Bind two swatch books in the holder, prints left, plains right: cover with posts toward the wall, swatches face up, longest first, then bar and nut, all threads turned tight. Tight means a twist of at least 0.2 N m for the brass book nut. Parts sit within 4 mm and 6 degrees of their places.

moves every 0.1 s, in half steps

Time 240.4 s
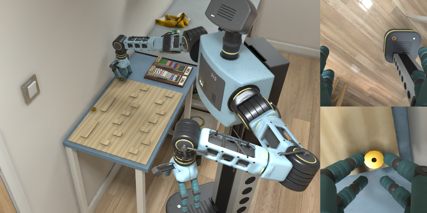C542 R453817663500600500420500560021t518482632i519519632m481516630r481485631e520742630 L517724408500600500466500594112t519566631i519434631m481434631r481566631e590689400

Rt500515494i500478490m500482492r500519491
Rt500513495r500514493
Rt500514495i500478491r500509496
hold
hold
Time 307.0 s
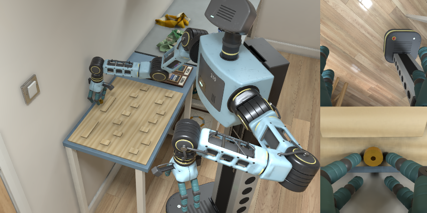C542 R424816613491600504463500407031t518476631i519524631m481523631r481477631e505758601 L517724408500600500466500594112t519566631i519434631m481434631r481566631e590690400

hold
hold
Rt500505500i500495500m500496501r500504501
hold
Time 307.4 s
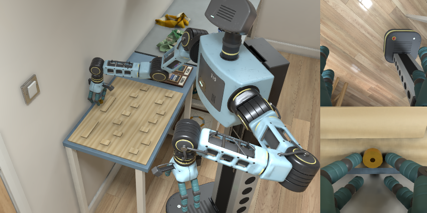C542 R424816613491599504463500407028t518479631i519522631m481522631r481478631e505758600 L517724408500600500466500594112t519566631i519434631m481434631r481566631e590690400

Rt500506500i500495500m500496500r500504500
Rt500506500i500494500m500495500r500506500
R502500503t500501500i500497500m500495500
Rt500505498i500490497m500492498r500508498
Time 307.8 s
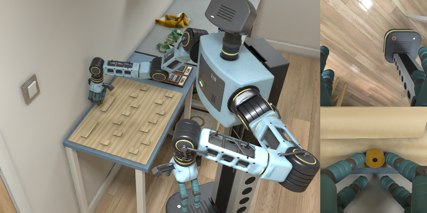C542 R424816613491600504463500407024t518482632i519522632m481516631r481484631e505758600 L517724408500600500466500594112t519566631i519434631m481434631r481566631e590690400

Rt500510496i500482493m500486494r500513494
Rt500514494i500476490m500482491r500518491
Rr500514493
Rt500510497i500482494m500496499r500504499
